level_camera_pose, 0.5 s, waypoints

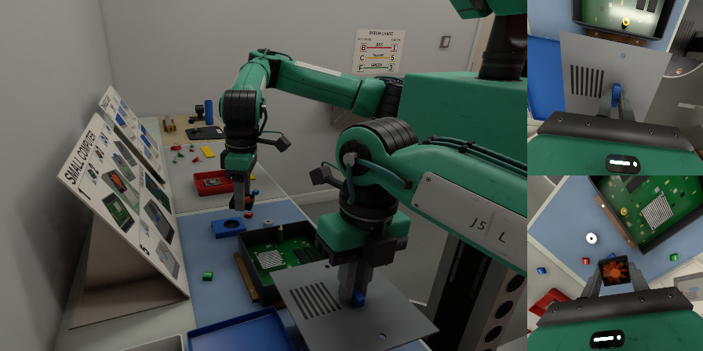R -43 334 626, 0 100 0, -16 0 -99, 49. L 131 323 337, 0 100 0, 94 0 33, 13. Base. Camera 430, 1 40 92, 100 -1 0
R489583407500600500484500401049 L533581334500600500594500533013 B500500500

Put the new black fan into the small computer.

R503586381500600499528499404044 L533581334500600500594500533000
